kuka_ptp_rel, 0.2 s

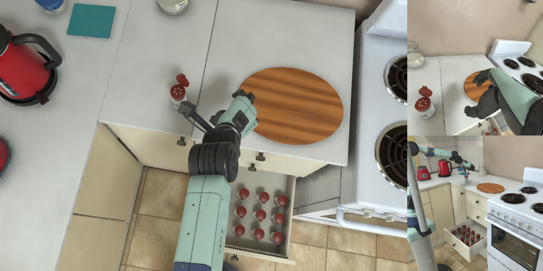R joints 63 19 -25 87 -16 28 64, 76 -650 1083, 27 -37 -89, -63 -76 13, 61, tips 15 9 124, 24 85 125, 6 85 125, -10 40 66, -21 39 60. Camera 79 -357 1819, 5 -28 -96, -98 -18 0

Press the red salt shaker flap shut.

PTP_REL {A1 -4.17, A2 5.04, A3 -4.18, A4 -5.36, A5 -1.60, A6 5.01, A7 10.55}
